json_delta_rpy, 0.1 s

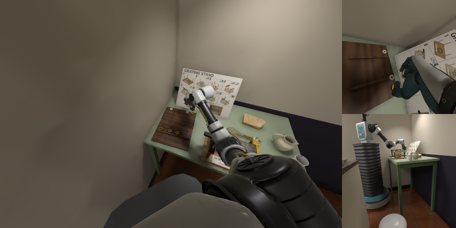R 534 -410 952, 0 -1 -100, 100 8 -1, 19, tips 17 23 106, 17 71 108, 6 44 74, -10 40 66, -21 39 60. Base. Head -26 49. Camera 62 -39 1548, 59 -28 -75, -43 -90 0

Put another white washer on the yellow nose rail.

{"arm": {"grip": 0.20}}
